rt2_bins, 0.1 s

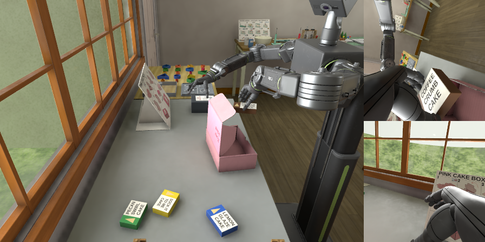R 555 -198 196, 20 64 -74, 95 6 31, 81, tips 13 -10 103, 17 89 104, 3 89 105, -11 90 103, -24 88 86. L 362 43 243, 41 -10 -91, 26 97 1, 56, tips 13 -6 104, 18 -75 105, 3 -75 106, -11 -68 102, -23 -70 92. Base. Camera 601 1036 706, 3 -88 -48, -100 -3 -2

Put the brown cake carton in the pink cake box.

0 128 128 128 128 128 128 0 128 128 128 128 128 128 128 128 128 128 128 128 128 128 128 138 122 108 127 128 147 125 128 128 128 128 128 128 128 128 128 128 128 128 128 128 128 128 128 128
